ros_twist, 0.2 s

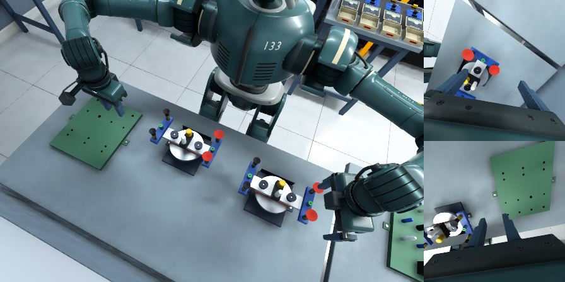R 390 -295 194, -1 -1 -100, 0 -100 1, 35. L 407 346 216, -1 1 -100, 94 33 -1, 110. Base. Camera 629 108 757, -44 -15 -89, -43 90 6

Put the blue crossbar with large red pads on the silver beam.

right_twist: {linear: {x: 0.036, y: -0.219, z: 0.018}, angular: {x: 0.00, y: 0.00, z: 0.00}}
right_gripper: {position: 0.035}
left_twist: {linear: {x: 0.000, y: 0.000, z: 0.000}, angular: {x: 0.00, y: 0.00, z: 0.00}}
left_gripper: {position: 0.110}
cmd_vel: {linear: {x: 0.000, y: 0.000}, angular: {z: 0.00}}
